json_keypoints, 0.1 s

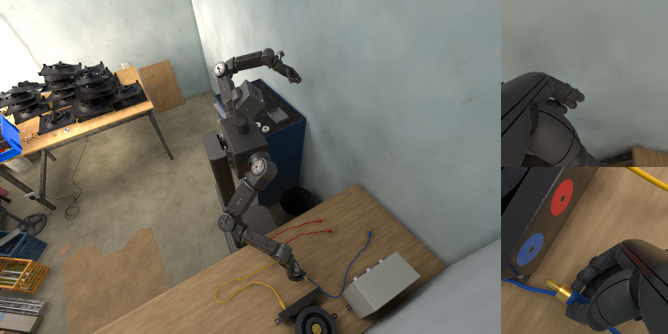R 99 -598 68, 77 -24 -59, -64 -23 -73, 10, tips 13 27 105, 20 50 105, 5 49 106, -8 36 47, -18 35 43. L 442 227 560, 20 -82 -54, -83 -43 35, 81, tips 13 10 103, 18 -89 104, 3 -89 105, -11 -90 102, -24 -88 86. Base. Camera -153 -851 1296, 16 62 -77, 94 -34 -8
{"right": {"points": [6.8, -568.8, 139.1, 108.8, -594.1, 79.2, 89.7, -601.1, 57.1], "thumb": [13.0, 26.7, 104.7], "index": [20.0, 49.8, 105.0], "middle": [4.7, 48.9, 105.7], "ring": [-8.4, 35.8, 46.8], "little": [-18.4, 35.4, 42.6]}, "left": {"points": [418.5, 325.1, 624.1, 400.8, 204.9, 577.6, 484.1, 248.4, 541.9], "thumb": [12.7, 10.3, 103.3], "index": [17.8, -89.0, 104.3], "middle": [3.3, -89.5, 105.3], "ring": [-10.6, -90.1, 102.1], "little": [-23.6, -87.9, 85.7]}, "base": [0.0, 0.0, 0.000]}

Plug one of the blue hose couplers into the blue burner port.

{"right": {"points": [-3.8, -570.0, 125.7, 93.8, -609.9, 67.6, 81.6, -611.7, 51.8], "thumb": [14.4, 49.2, 96.4], "index": [18.0, 38.9, 100.1], "middle": [4.5, 38.0, 100.3], "ring": [-8.4, 36.6, 46.8], "little": [-18.1, 35.5, 42.5]}, "left": {"points": [418.4, 324.8, 624.2, 400.7, 204.5, 577.6, 484.1, 248.1, 542.0]}}
